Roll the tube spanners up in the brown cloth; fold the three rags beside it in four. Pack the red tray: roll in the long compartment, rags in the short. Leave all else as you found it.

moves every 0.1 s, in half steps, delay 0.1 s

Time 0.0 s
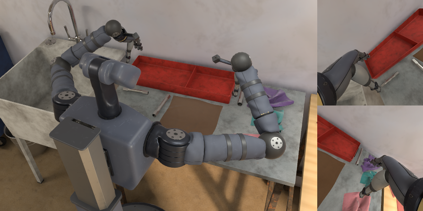C544 R573728517500600500548500588096t515488623i521606624m504606625r487607622l472604602e582721429 L457728585500600500452500412096t515512623i521394624m504394625r487393622l472396602e375719553

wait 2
R496502501500500502500
R490504502501498506500
R485506506503498512500
R481508507504498516500e501502494
R476508510505496521500e502496489
R469508509508496525500e501498487
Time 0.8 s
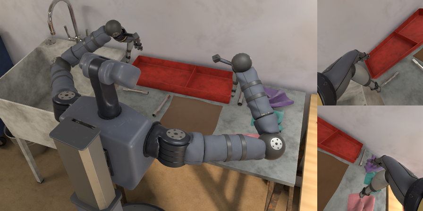C544 R569729519490599503546502589096t515488623i521606624m504606625r487607622l472604602e582721428 L457728585500600500452500412096t515512623i521394624m504394625r487393622l472396602e375719553

R464508511509498531500e501502485
R459506510509498537500e501500485
R455502511508500541500e501502485
R453498511509502547500e500502484
R451490512509504553500e500502484
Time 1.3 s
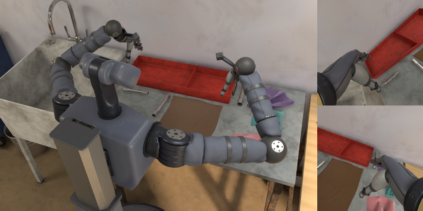C544 R558731522462592509543509590096t515488623i521606624m504606625r487607622l472604602e583721425 L457728585500600500452500412096t515512623i521394624m504394625r487393622l472396602e375719553

R453482511508506558500e500502484
R458474512509510562500e499506480
R464464513508514568500e499506478
R472454513506518575500e500500473
R487448515503520580500e500500473
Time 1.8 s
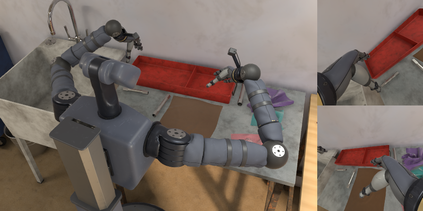C544 R543722526416549523540527588096t515488623i521606624m504606625r487607622l472604602e582722418 L457728585500600500452500412096t515512623i521394624m504394625r487393622l472396602e375719553

R500442518501522582500e499502480
R515440521498526587500e499500478
R530442523495528592500e498500484
R543446526492528595500e499498488
R555456530487528598500e500500490
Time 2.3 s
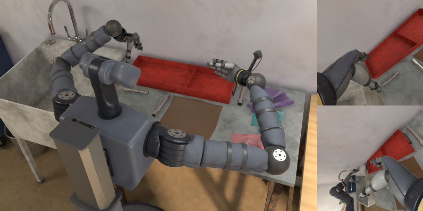C544 R547703533414474545524556579096t515488623i521606624m504606625r487607622l472604602e582722413 L457728585500600500452500412096t515512623i521394624m504394625r487393622l472396602e375719553

R563470532483528601500e499504496
R566490533479526602500e500500500
R562510536474524605500e501496506
R558530537470522606500e501500512
R552552537468522605500e501500514
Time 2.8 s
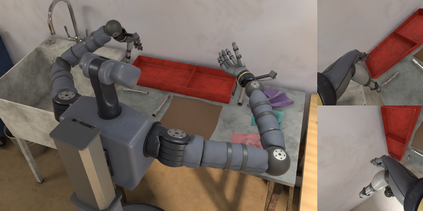C544 R567698543482431570475572565096t515488623i521606624m504606625r487607622l472604602e582722415 L457728585500600500452500412096t515512623i521394624m504394625r487393622l472396602e375719553

R545570532467522603500e502498516
R539582525464524599500e501498520
R534590521463526593500e501496522
R530604513459528592500e501496522
R529598501460530582500e500498518
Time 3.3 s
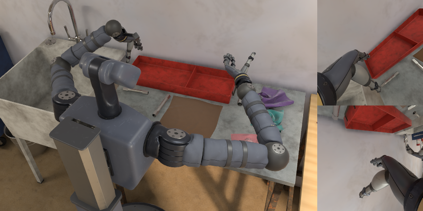C544 R582721551551474582431545557096t515488623i521606624m504606625r487607622l472604602e583722420 L457728585500600500452500412096t515512623i521394624m504394625r487393622l472396602e375719553

R525586494462530571500e500496518
R522576489462528563500e500496518
R519562483464526556500
R514552480467522551500
R509542477468518547500
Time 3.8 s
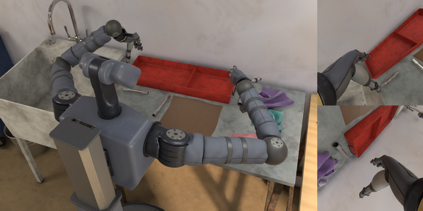C544 R589745548567539563427520565096t515488623i521606624m504606625r487607622l472604602e583721425 L457728585500600500452500412096t515512623i521394624m504394625r487393622l472396602e375719553

R501530477470514544500
R493520479473510542500e499498515
R487512481475506541500e499502513
R483506481478502538500e499502513
R479498482482500535500
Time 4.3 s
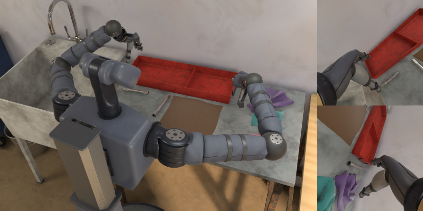C544 R587753541551575543428509569096t515488623i521606624m504606625r487607622l472604602e583720427 L457728585500600500452500412096t515512623i521394624m504394625r487393622l472396602e375719553

R475492483484498535500
R473488484485496532500
R474484486489494530500
R476482487490494527500
R479482489493494522500
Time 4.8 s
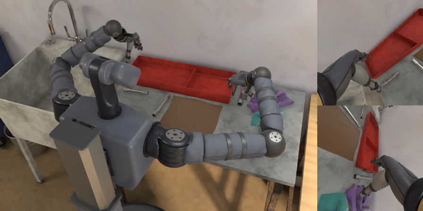C544 R579751536520593531425494566096t515488623i521606624m504606625r487607622l472604602e582720431 L457728585500600500452500412096t515512623i521394624m504394625r487393622l472396602e375719553

R480482493495494520500
R482484492496494517500e500494508
R486486493497496513500e500494502
R492490494498496511500e500496502
R495492495498496507500
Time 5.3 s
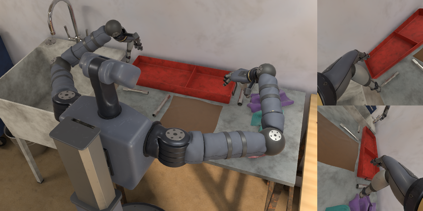C544 R573747534504596528423485563096t515488623i521606624m504606625r487607622l472604602e582719431 L457728585500600500452500412096t515512623i521394624m504394625r487393622l472396602e375719553

R496496499499498504500
hold
hold
hold
B502500500
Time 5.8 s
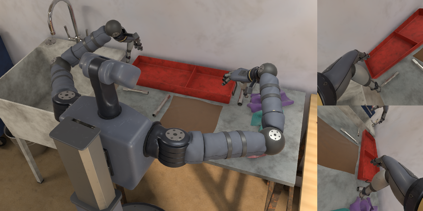C544 R572746533499596527423482561096t515488623i521606624m504606625r487607622l472604602e582719432 L457728585500600500452500412096t515512623i521394624m504394625r487393622l472396602e375719553

B512500500
B527500500
B541500500
B547500500
R503504505 B543500499
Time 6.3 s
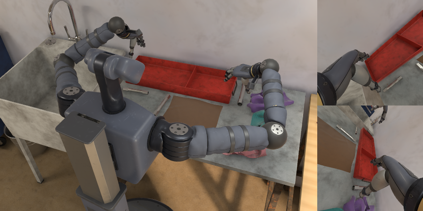C544 R579746545500596527423482561096t515488623i521606624m504606625r487607622l472604602e590719446 L463728597500600500452500412096t515512623i521394624m504394625r487393622l472396602e382719567

B532500499
B517500500
hold
hold
hold
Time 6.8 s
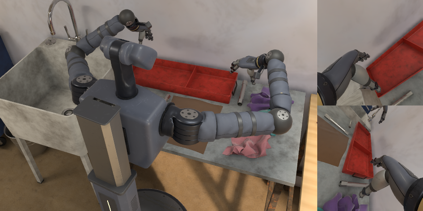C544 R585747556499596527423482561096t515488623i521606624m504606625r487607622l472604602e594719454 L469728608500600500452500412096t515512623i521394624m504394625r487393622l472396602e387719575

hold
hold
hold
hold
R500504502500498500500t500501500i500499500r500498500l500499501
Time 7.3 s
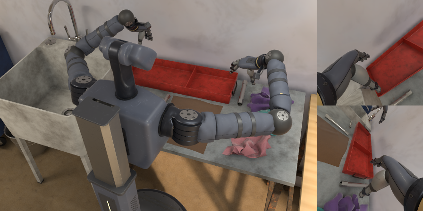C544 R585746555499596527423482561096t515488623i521606624m504606625r487607622l472604602e594719454 L469728607500600500452500412096t515512623i521394624m504394625r487393622l472396602e387719575

R503510505500496500500t500507502i500497501m500498500r500496500l500497502
R506512507500494500500t500503501m500497500r500497500l500498501
R506512507500494500500t500509502i500494502m500498500r500495500l500496502
R504514509500494500500t500515502i500491502m500497500
R504516509500492500500t500504500i500496500m500495500r500495500l500497501
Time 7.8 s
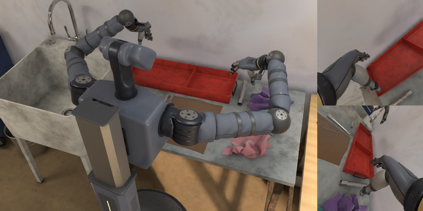C544 R586749557498596527420482558092t515495625i521601626m504604625r488601622l472598605e594720457 L469728607500600500452500412096t515512623i521394624m504394625r487393622l472396602e387719575

R506516509500492500500t500499499i500499499m500495500r500496500
R506516509500492500500t500497499i500500499m500495500r500495500l500498501
R508518508500492500500t500501499i500497499m500495500r500495500
R507518511500492500500t500503500i500496500m500495500r500495500l499498501
R507518511500492498500t500503500i500496500m500495500r500495500
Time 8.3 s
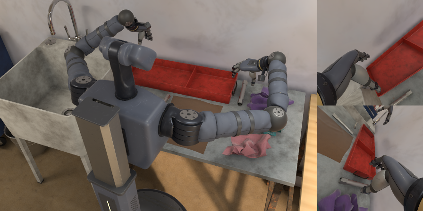C544 R587754559496596527416482551080t515500625i521594625m504596625r488594622l473594608e592722463 L469728607500600500452500412096t515512623i521394624m504394625r487393622l472396602e387719575

R509518510500492498500t500504500i500495500m500495500r500495500l500496501
R509518510500492500500m500495500r500495500l500496501
R507518511500492500500t500507500i500496500m500495500r500495500l500494501
R507518511500492500500t500503500i500495500m500495500r500495500
R507518511500490500500t500507500i500495500m500495500r500495500l500495500
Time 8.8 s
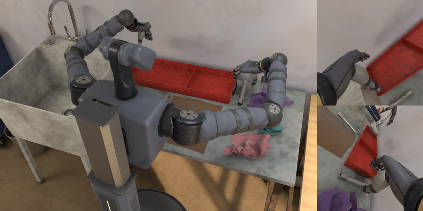C544 R589759562494596526413483545069t515505625i521589625m504589625r488587622l472588609e591724468 L469728607500600500452500412096t515512623i521394624m504394625r487393622l472396602e387719575

R509518510500492500500t500503500i500495500m500495500r500495500
R507516511500492500500t500507500i500495500m500495500r500495500l500496500
R506516509500492498500t500503500i500495500m500495500r500495500l500496500
R506514509501494498500t500504500i500495500m500495500r500495500l500496500
R506514509500494500500t500504500i500495500m500495500r500496500l500496500
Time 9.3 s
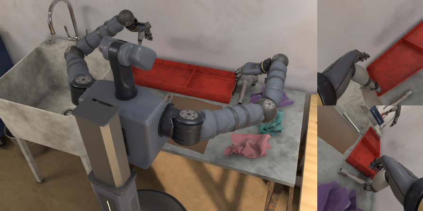C544 R591764565492596526409483538053t515513625i521581625m504581625r488579622l472581609e588725475 L469728607500600500452500412096t515512623i521394624m504394625r487393622l472396602e387719575

R506514507500494500500i500495500m500495500r500495500l500496500
R504512507500494500500t500504500i500495500m500495500
R503510505500496500500t500505500i500496500m500496500
Rt500503500i500499500m500499500
R500502500t500511498i500494499m500497499
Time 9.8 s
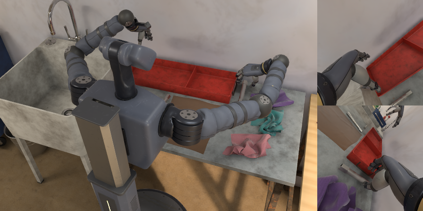C544 R593767567491596525407482533039t515519625i521573625m504573625r488573622l472575609e585725482 L469728607500600500452500412096t515512623i521394624m504394625r487393622l472396602e387719575

Rt500504499i500498500m500499500
R500500500500498500500t499500500i500501500
Ri500503501
Ri500502500
R500502500t500499500
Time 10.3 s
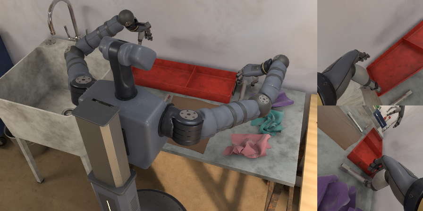C544 R593767567490596525407482532035t515523624i521572625m504572625r488573622l472575609e584725482 L469728607500600500452500412096t515512623i521394624m504394625r487393622l472396602e387719575

R500510502
R501520504498500499500i500499500l500499500
R501526506
R499530506498500499500
R499528506
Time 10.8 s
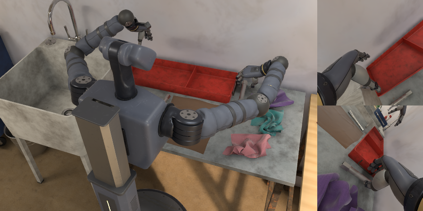C544 R593772568491597524407483532035t515522624i521572625m504572625r488573622l472575609e582727485 L469728607500600500452500412096t515512623i521394624m504394625r487393622l472396602e387719575

R501522506498500499500
R501512504
R500504500
hold
hold
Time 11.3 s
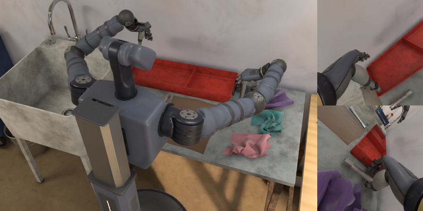C544 R593776569492597523407485532035t515522624i521572625m504572625r488573622l472575609e581727488 L469728607500600500452500412096t515512623i521394624m504394625r487393622l472396602e387719575

R500500500
R500504500
R499508502500500498500
R499510502
R498512500500500498500
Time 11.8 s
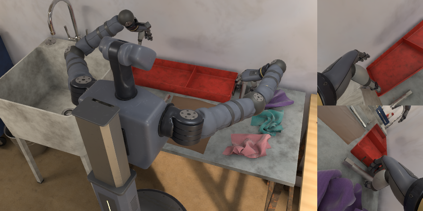C544 R593778569493597522407485533035t515522624i521572625m504572625r488573622l472575609e580728488 L469728607500600500452500412096t515512623i521394624m504394625r487393622l472396602e387719575

R500512500
R500512500500502498500
R498510500
R500510500500500498500
R499510502
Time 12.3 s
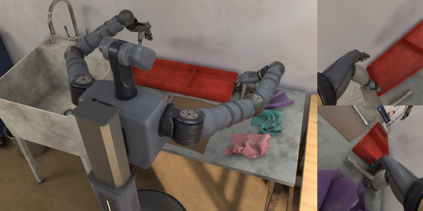C544 R593781569494597522407487533035t515522624i521571625m504572625r488573622l472575609e580729488 L469728607500600500452500412096t515512623i521394624m504394625r487393622l472396602e387719575

R498510500501500498500
R498508500
hold
hold
Rt500502500m500498500r500497500l500498500
R496504501t500504500i500498500m500499500r500494500l500494500
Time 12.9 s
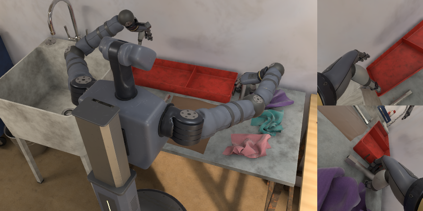C544 R593782569495597523407487533035t515522624i521572625m504571625r488572622l472574609e580730487 L469728607500600500452500412096t515512623i521394624m504394625r487393622l472396602e387719575

R496506501t501512498i500493499m500497499
R497506503t501516496i500491498m500497499
R495506503t502521493i500489497m500496498
Rt502521493i500489497m500496499
R494504501i499489497
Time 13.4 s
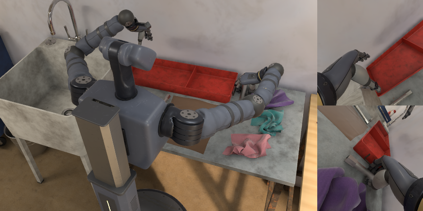C544 R593783569495597523407487533021t515532622i521568625m504568624r488567622l472569609e580730487 L469728607500600500452500412096t515512623i521394624m504394625r487393622l472396602e387719575

Rt503521493i499486496m500493498r500496499l501497500
Ri499485496m500492498l501496500
hold
Rt502522492l500498500
hold
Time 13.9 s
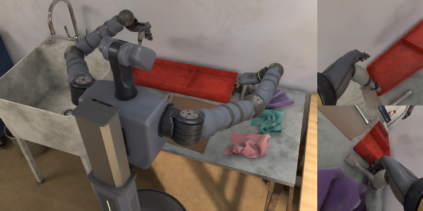C544 R592783569495597523407487533021t515531623i520567625m504566625r488565621l473565609e580730487 L469728607500600500452500412096t515512623i521394624m504394625r487393622l472396602e387719575

hold
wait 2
R498490500e506488499
R501474498
R503458495t502524491i500484495m500492497l500499500
R503452489500502500500
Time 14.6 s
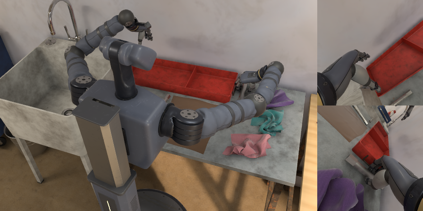C544 R593778569495597523406488533020t516531623i520567625m504566625r488565621l473564609e582728486 L469728608500600500452500412096t515512623i521394624m504394625r487393622l472396602e387719575

R501450487500504500500
R501452485500506500500
R497456486500508500500
R495464489500508500500
R498480492500506500500
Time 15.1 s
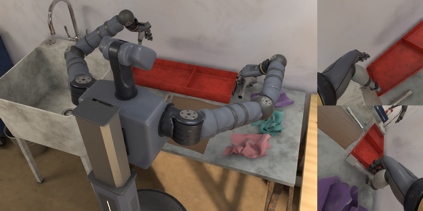C544 R592766566497597523409488539020t516531623i521567625m503566625r488565621l473563609e587725477 L469728607500600500452500412096t515512623i521394624m504394625r487393622l472396602e387719575

hold
hold
hold
R498498500 B499500500
Rt501523492m501491497 B492500500
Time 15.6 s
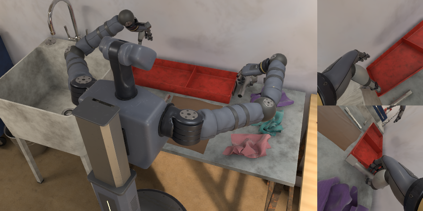C544 R593766565497597523409488540020t516531623i521567625m503566625r488565621l473563609e587724476 L469728607500600500452500412096t515512623i521394624m504394625r487393622l472396602e387719575

B478500500
B463500500
B452500500
B446500500
B445500500
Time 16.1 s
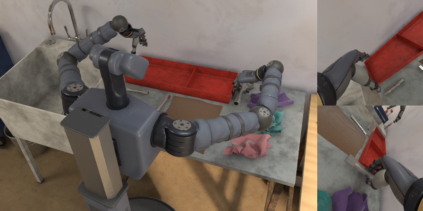C544 R584766550497597523409488540020t515531623i521567625m504566625r488565621l473563609e580724463 L460728592500600500452500412096t515512623i521394624m504394625r487393622l472396602e380719562

B450500500
B459500500
B472500500
B487500500
Rt500524491i500485496
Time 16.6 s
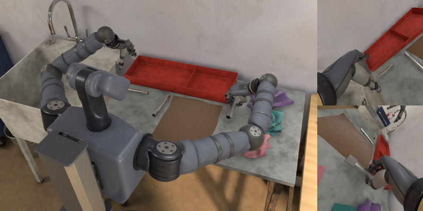C544 R573765530497597523409488540020t515531623i521567625m504566625r488565621l473563609e568725442 L449728571500600501452501412096t515512623i521394624m504394625r487393622l472396602e368719541

hold
hold
hold
hold
hold
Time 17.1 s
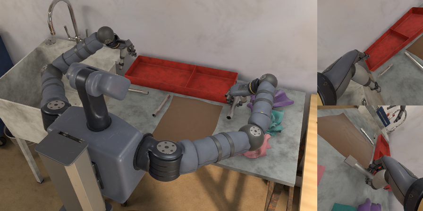C544 R573766530497597523409488540020t515531623i521566625m504566625r488565621l473563609e568724441 L450728572500600500452500412096t515512623i521394624m504394625r487393622l472396602e368719540

hold
hold
hold
R489496498500508500500
R479496499500514500500
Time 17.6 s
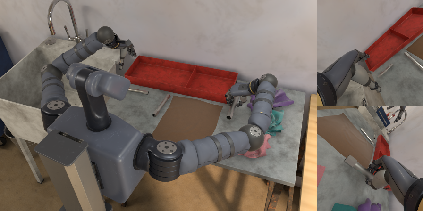C544 R572766530498597523410488542020t515531623i521566625m504566625r488565621l473563609e568725440 L450728572500600500452500412096t515512623i521394624m504394625r487393622l472396602e368719540

R475496498500518500500
R471496499500520500500
R468496497500522500500
R468496497502522500500
R468496497502524501500
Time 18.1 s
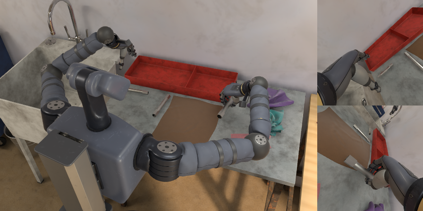C544 R565765530503597523420489559020t515531623i521566625m504566625r488565621l473563609e572726430 L450728572500600500452500412096t515512623i521394624m504394625r487393622l472396602e368719540

R467498498500526502500
R465498498500526500500
R465496500500526500500t502524491m500490496r500499500
R463496501500526500500
R463496499502528500500e506484484
